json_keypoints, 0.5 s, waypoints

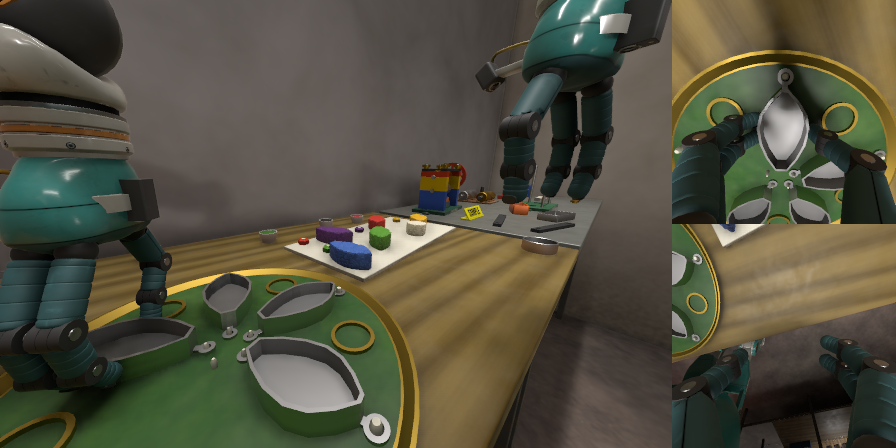R 347 -279 153, 1 0 -100, 19 -98 0, 79, tips 0 -49 146, 12 48 147, -12 48 147. L 395 108 29, 0 0 -100, 99 -15 0, 49, tips 0 33 145, 12 -33 147, -12 -33 147. Base. Camera 186 -25 166, 94 -26 -23, -26 -96 0
{"right": {"points": [346.7, -279.1, 273.3, 337.8, -230.7, 153.1, 357.1, -328.0, 153.5], "thumb": [0.0, -48.8, 145.6], "index": [11.5, 47.5, 146.6], "middle": [-11.5, 47.6, 146.6]}, "left": {"points": [394.0, 107.3, 148.6, 428.6, 102.7, 28.7, 360.5, 113.0, 28.4], "thumb": [0.0, 33.0, 145.4], "index": [11.5, -33.0, 146.6], "middle": [-11.5, -32.9, 146.6]}, "base": [0.0, 0.0, 0.000]}

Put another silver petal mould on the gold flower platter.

{"right": {"points": [346.7, -279.1, 273.3, 337.7, -230.5, 153.2, 357.1, -328.2, 153.5], "thumb": [0.0, -49.0, 145.6], "index": [11.5, 47.4, 146.5], "middle": [-11.5, 47.5, 146.5]}, "left": {"points": [394.1, 107.9, 148.9, 436.3, 102.2, 29.1, 353.1, 114.7, 28.7], "thumb": [0.0, 43.6, 145.5], "index": [11.5, -42.5, 146.5], "middle": [-11.5, -42.4, 146.5]}}
